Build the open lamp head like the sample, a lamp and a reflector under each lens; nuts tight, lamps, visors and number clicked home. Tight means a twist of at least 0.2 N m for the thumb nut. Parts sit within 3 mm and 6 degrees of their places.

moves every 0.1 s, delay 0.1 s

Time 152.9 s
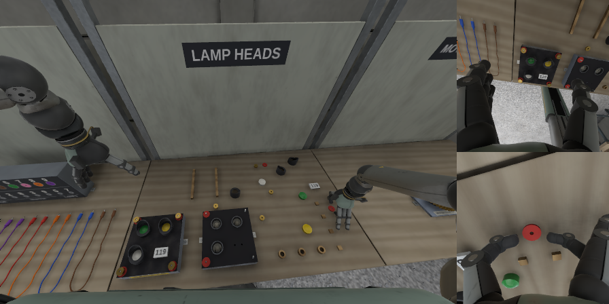C547 R640704334499600500494500400041t500470629i523601631m500528631r477602629e629577282 L405608321500600500598500519126t500576645i523426647m500426647r477426647e366524260

R499506499
R499503499
R500501499
hold
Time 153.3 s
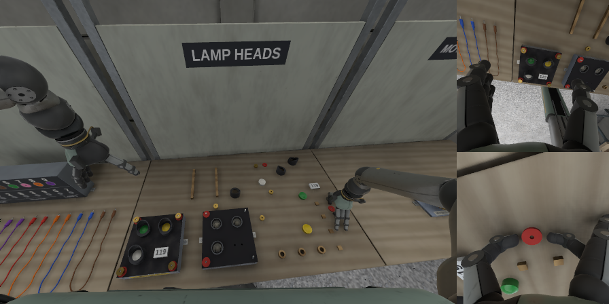C547 R640706334500600500494500400041t500470629i523601631m500528630r477602629e629579283 L405608321500600500598500519126t500576645i523426647m500426647r477426647e366524260

hold
Rt500502501i500502498m500499501
Rt500505500m500495500
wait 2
Rt500503500m500496500
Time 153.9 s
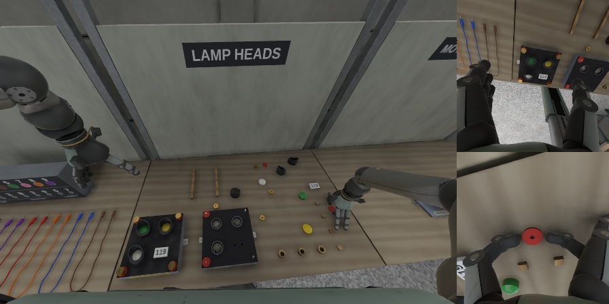C547 R640706335500600500494500400035t500473629i523601631m500525630r477602629e628579283 L405608321500600500598500519126t500576645i523426647m500426647r477426647e367524260

Rm500496501
Rt500503501m500496501
Rm500496501
Rt500503500m500495500
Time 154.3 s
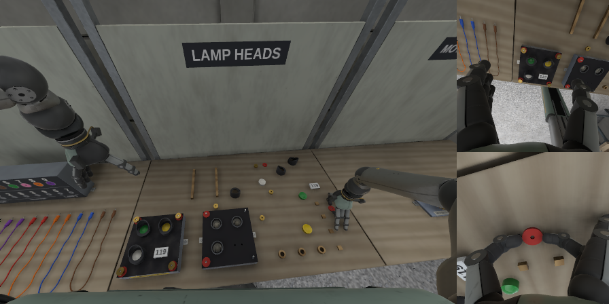C547 R640706335500600500494500400028t500476629i523601631m500521630r477602629e629579283 L405608321500600500598500519126t500576645i523426647m500426647r477426647e367524260

Rt500504500m500495500
Rt500500499m500498499
Rt500502499i500499501m500496498r500495504
Ri500496504m500495498r500494505
R500499498t500504499i500494505m500495498r500494505
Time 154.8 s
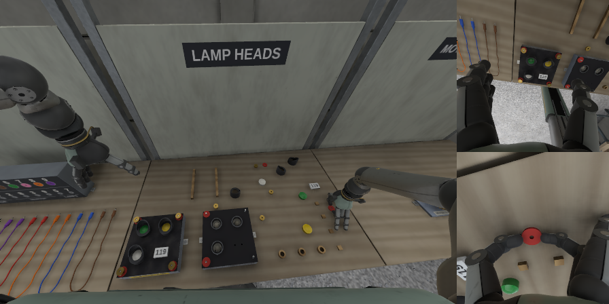C547 R640706335500600500494500400025t500476629i523600631m500519630r477600631e628579283 L405608321500600500598500519126t500576645i523426647m500426647r477426647e366524260

R500498499i500493506r500494505
R500495499i500493505m500495498r500494505
R500492499r500494505
R500490499i500496503r500493505
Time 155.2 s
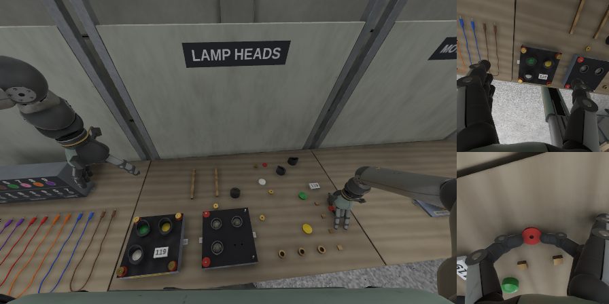C547 R639705334499600500495500400023t500477629i523595635m500518630r477596635e629578283 L405608321500600500598500519126t500576645i523426647m500426647r477426647e366524260

R498488498i500494504r500496502
R493484496
R485482492i500497502r500498501
R471485485i500498501r500495503
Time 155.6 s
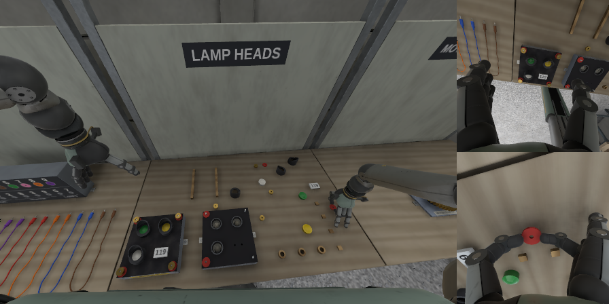C547 R637699333500600500495500400023t500477629i523588640m500518630r477589639e632573278 L405608321500600500598500519126t500576645i523426647m500426647r477426647e366524259

R459490479r500494504
R454492477
R453492476t500504498i500498501
R453492477
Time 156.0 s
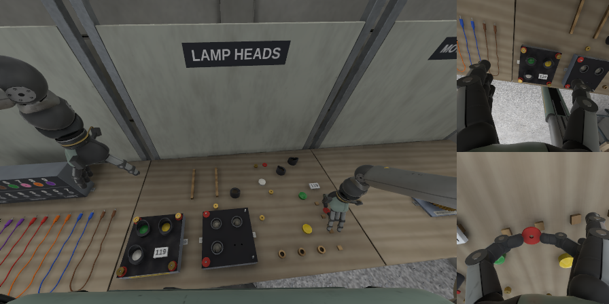C547 R620695325500600500494500400023t500477629i523586641m500518630r477584643e636570273 L405608321500600500598500519126t500576645i523426647m500426647r477426647e366524260

R453492477i500498501r500501499
R454493476
R454493477
R454492477i500498501m500495498r500499500
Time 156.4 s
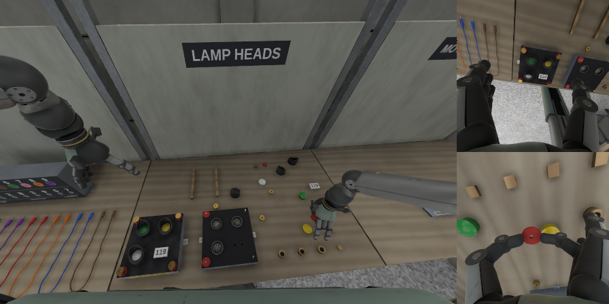C547 R602692316500600500494500400023t500477629i523585642m500518630r477584643e637570272 L405608321500600500598500519126t500576645i523426647m500426647r477426647e366524260

R453492477e491501516
R453492477e488503520
R453492477
R454493476
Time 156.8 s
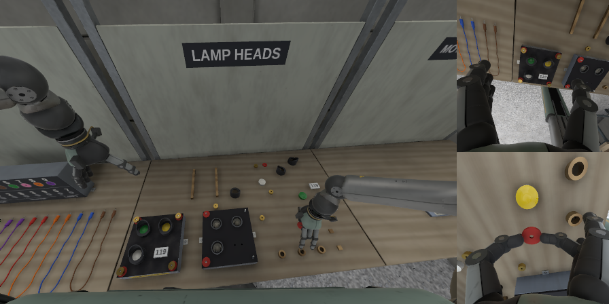C547 R581689307500600501494500400023t500477629i523583643m500518630r477583643e633571278 L405608321500600500598500519126t500576645i523426647m500426647r477426647e366524260

R454492477
R454492476
R454492476e466511533
R454493477e461511535
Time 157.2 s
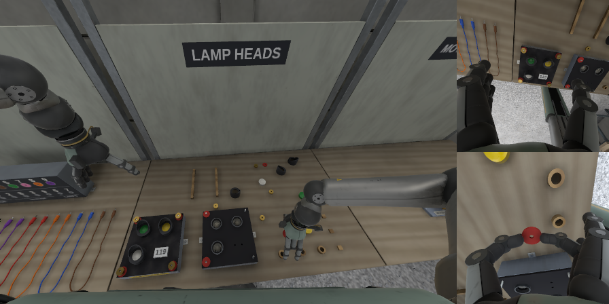C547 R559685296500600500494500400023t500477629i523583643m500518630r477583643e621577292 L405607321500600500598500519126t500576645i523426647m500426647r477426647e367524260

R453493477
R453492477
R454492477
R454492477e436505531
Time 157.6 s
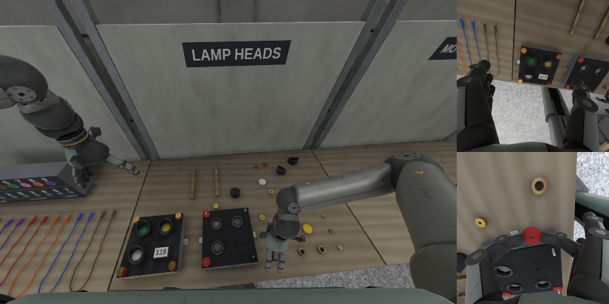C547 R538682286499600500494500400023t500477629i523583643m500518630r477583643e601583306 L405608321500600500598500519126t500576645i523426647m500426647r477426647e367524260

R457494478e434498528
R471503485e454501515
R485511491e478509503
R496509496500500500500e494509499
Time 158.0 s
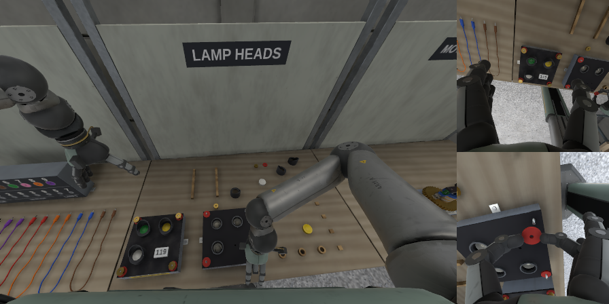C547 R523682279500600500494500400023t500477629i523583643m500518630r477583643e581585314 L405608321500600500598500519126t500576645i523426647m500426647r477426647e368524260

hold
R502500499
hold
hold
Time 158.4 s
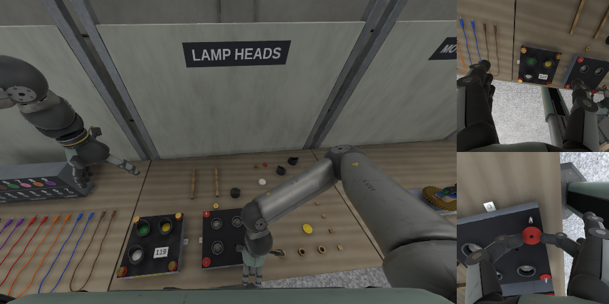C547 R522684278500600500494500400023t500477629i523583643m500518630r477583643e580586314 L405608321500600500598500519126t500576645i523426647m500426647r477426647e367524260

hold
R505502499
R510504498
R511504498
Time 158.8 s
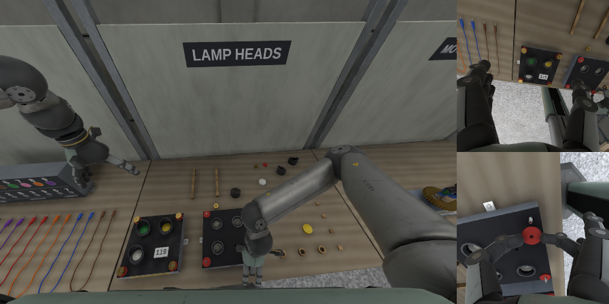C547 R523684278500600500494500400023t500477629i523583643m500518630r477583643e583586313 L405608321500600500598500519126t500576645i523426647m500426647r477426647e367524260

R508503499
R505502499
hold
hold
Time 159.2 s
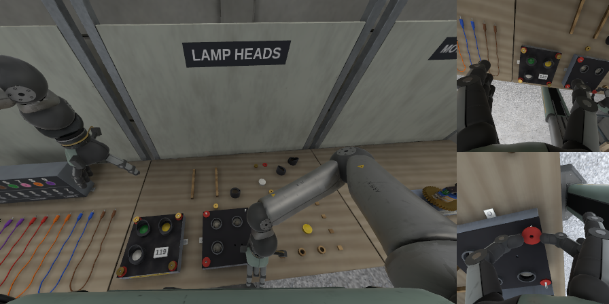C547 R525686278500600500494500400023t500477629i523583643m500518630r477583643e584587312 L405608321500600500598500519126t500576645i523426647m500426647r477426647e367524260

hold
hold
hold
hold
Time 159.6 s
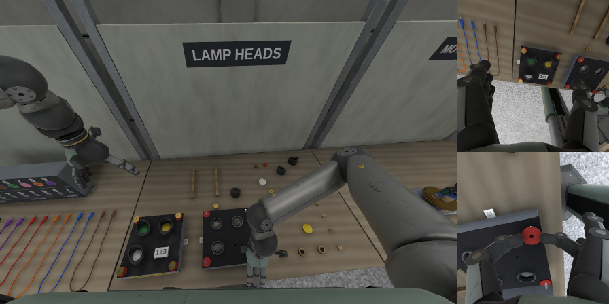C547 R526686278500600500494500400023t500477629i523583643m500518630r477583643e585587312 L405608321500600500598500519126t500576645i523426647m500426647r477426647e367524260

hold
R502500499
hold
R502500499
hold
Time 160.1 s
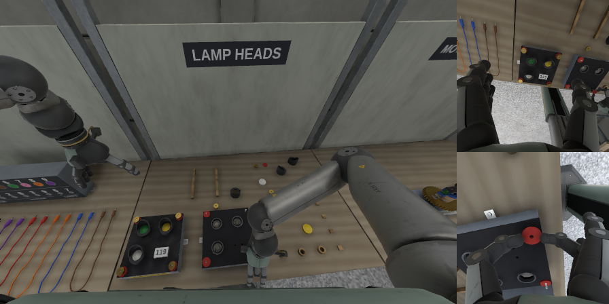C547 R526686278500600500494500400023t500477629i523583643m500518630r477583643e585587312 L405608321500600500598500519126t500576645i523426647m500426647r477426647e367524260

hold
R501500499
hold
R501502500
R501504499
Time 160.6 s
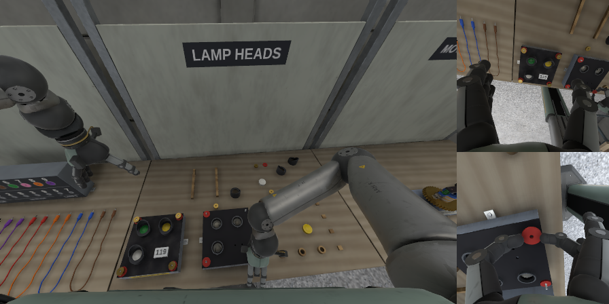C547 R526686278500600500494500400023t500477629i523583643m500518630r477583643e585587312 L405608321500600500598500519126t500576645i523426647m500426647r477426647e367524260

R501507499
R501509499
R501508499
R501506499
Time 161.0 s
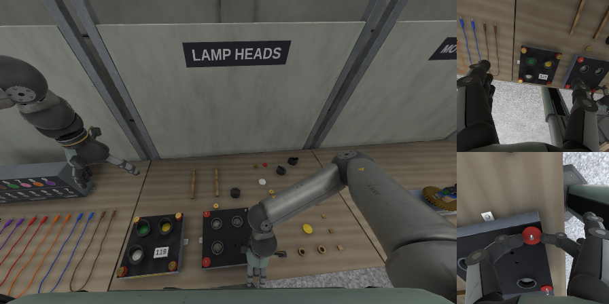C547 R526690278500600500494500400023t500477629i523583643m500518630r477583643e586589311 L405608321500600500598500519126t500576645i523426647m500426647r477426647e367524260

hold
R501501499
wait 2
Rt500503499i500499500m500496499
Rt500501500m500499500
Rt500499500i500501500m500501500
Ri500501500
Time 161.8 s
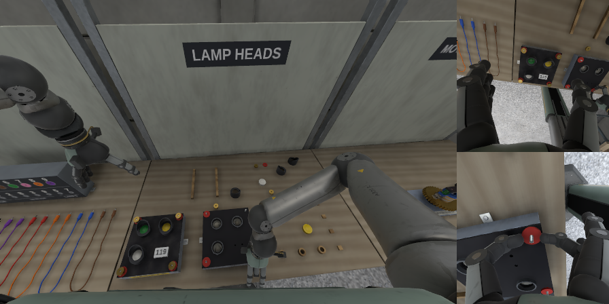C547 R526691278500600500494500400024t500477629i523583643m500518630r477583643e586590310 L405608321500600500598500519126t500576645i523426647m500426647r477426647e367524260

Rt500498500m500502500
Rt500497500i500506496m500504500r500507496
R500499499t500494500i500512492m500508500r500512493
Rt500491501i500513491m500510500r500515490
Rt500494500i500512491r500511492
Ri500509493r500509493
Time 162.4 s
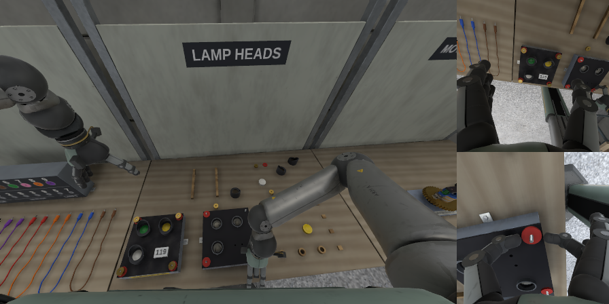C547 R526691278500600500494500400036t500472629i523593637m500525630r477593637e586590310 L405608321500600500598500519126t500576645i523426647m500426647r477426647e367524260

hold
hold
Ri500502499
Rr500501499
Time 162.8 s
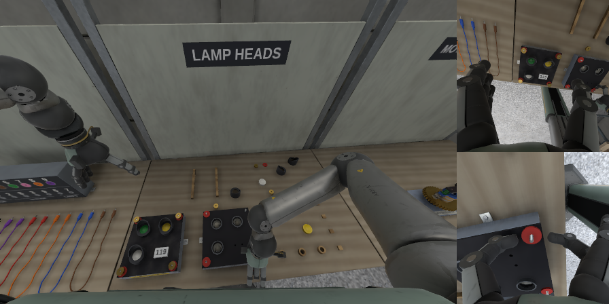C547 R526691278500600500494500400044t500468629i523602630m500530630r477602630e586590311 L405608321500600500598500519126t500576645i523426647m500426647r477426647e367524260

R501498499
R501490499
R501480499i500501499
R502465499i500502498
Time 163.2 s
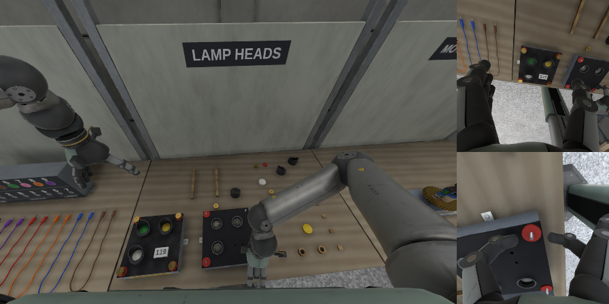C547 R526688278500600500494500400044t500468629i523601631m500530630r477603629e586589311 L405608321500600500598500519126t500576645i523426647m500426647r477426647e367524260

R502456499e492461514
R501457500e488453515
R501465499e491462510
R501480498
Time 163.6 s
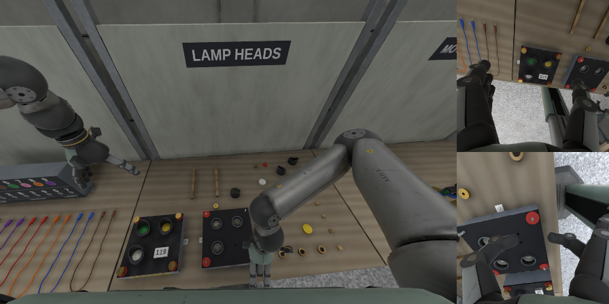C547 R526671279499600500494500400044t500468629i523601631m500530630r477603629e583574316 L405608321500600500598500519126t500576645i523426647m500426647r477426647e367524260

hold
hold
hold
B500499501
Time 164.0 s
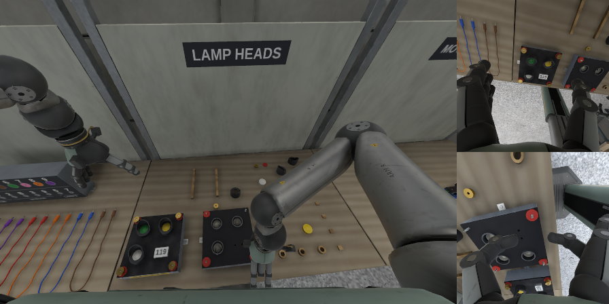C547 R526667278500600500494500400044t500468629i523601631m500530630r477603629e582569317 L405608321500600500598500519126t500576645i523426647m500426647r477426647e367524260

B500496507
B501488520
B502480534
B502472547
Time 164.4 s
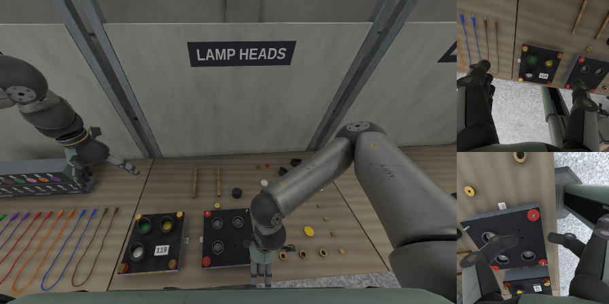C547 R527667278500600500494500400044t500468629i523601631m500530630r477603629e583569317 L406608321500600500598500519126t500576645i523426647m500426647r477426647e369524260

B502465557
B503460566
B504458571
B505457573
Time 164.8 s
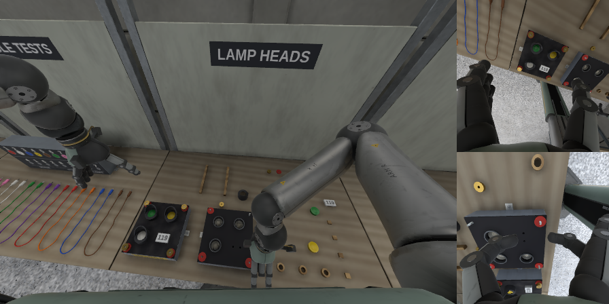C547 R527667278500600500494500400044t500468629i523601631m500530630r477603629e583569315 L406607321500600500598500519126t500576645i523426647m500426647r477426647e366524264

B505457573
B504460568
B503464562
B503469553
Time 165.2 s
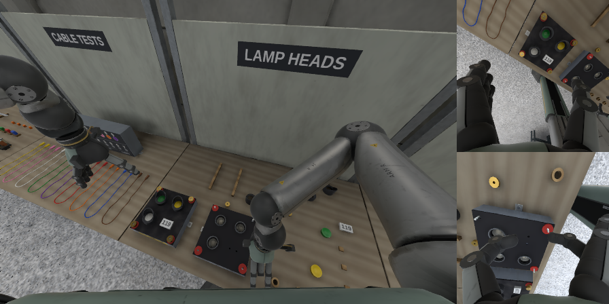C547 R526667278500600500494500400044t500468629i523601631m500530630r477603629e582569315 L405608321500600500598500519126t500576645i523426647m500426647r477426647e366524263

B502475543
B501483529
B500492515
hold
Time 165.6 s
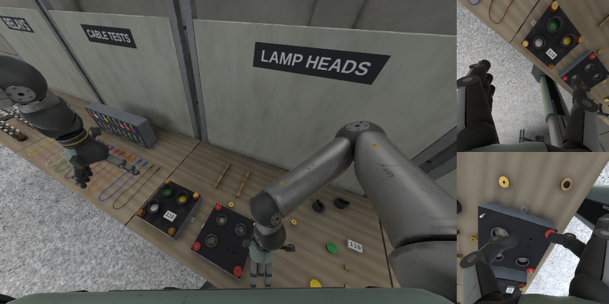C547 R526667278499600500494500400044t500468629i523601631m500530630r477603629e581569317 L405607321500600500598500519126t500576645i523426647m500426647r477426647e366524260

hold
hold
hold
hold
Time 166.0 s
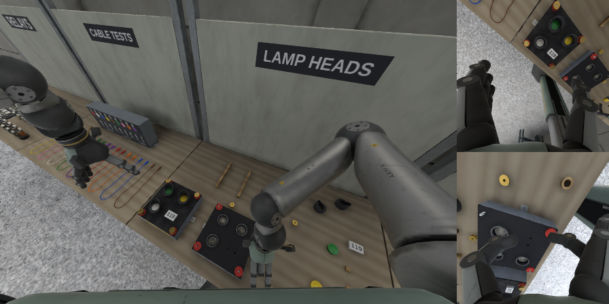C547 R526667278500600500494500400044t500468629i523601631m500530630r477603629e582569317 L405608321500600500598500519126t500576645i523426647m500426647r477426647e368524260

R504499500t500502500i500502498
R509495506500501500500i500503497m500499500
R516493514500502500500
R525501524500503500500i500503497
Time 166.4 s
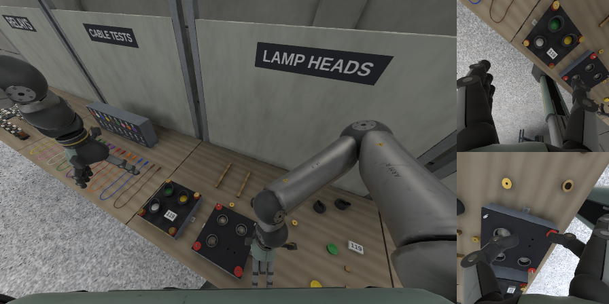C547 R530666282500600500493500400042t500470629i523601631m500529630r477603629e588567315 L405608321500600500598500519126t500576645i523426647m500426647r477426647e367524260

R533510530500504500500
R538514534500504500500
R538515535500505501500
R537515535500505501500
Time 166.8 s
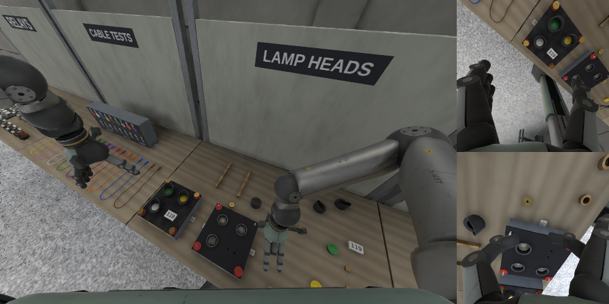C547 R545671296499600500487499401041t500470629i523601631m500529630r477603629e610566304 L405608321500600500598500519126t500576645i523426647m500426647r477426647e367524259

R536515534501504500500e529497478
R537515535501504500500
R536514534500504500500
R537514535500504500500
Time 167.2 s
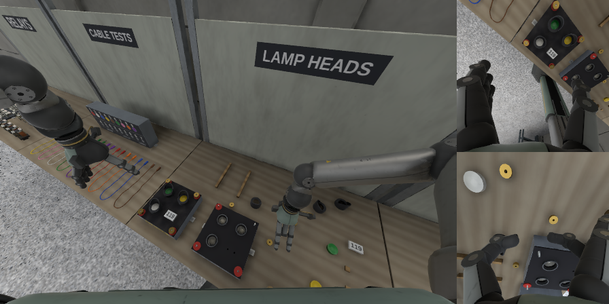C547 R559677310499600500481500402041t500470629i523601631m500529630r477603629e619565297 L405607321500600500598500519126t500576645i523426647m500426647r477426647e367524260

R536514534501504500500
R536514534501505500500
R536514534500505499500
R536515535500504499500e497502503
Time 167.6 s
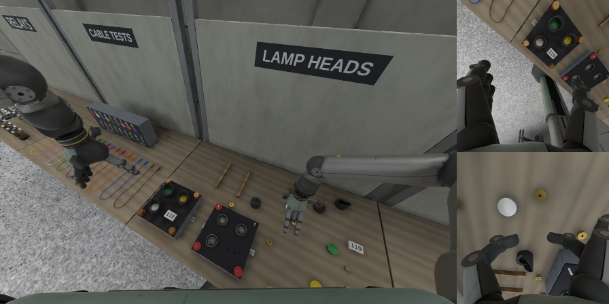C547 R575683325499600500474499403041t500470629i523601631m500529630r477603629e624566292 L405607321500600500598500519126t500576645i523426647m500426647r477426647e366524259

R536514535501504500500e495502505
R537514536501505500500
R536514534501505500500
R536514535501504500500
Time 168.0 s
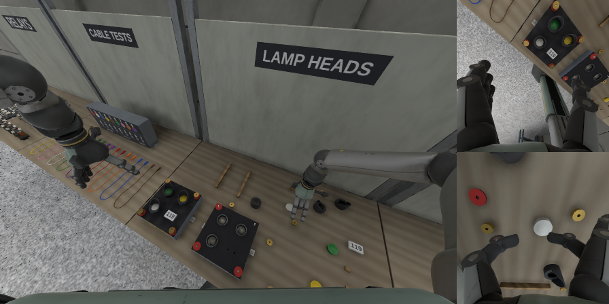C547 R591690341499600500468499405041t500470629i523601631m500529630r477603629e622568293 L405607321500600500598500519126t500576645i523426647m500426647r477426647e367524259

R536514534500504500500
R534513533500504499500
R531513530501504499500
R521513520
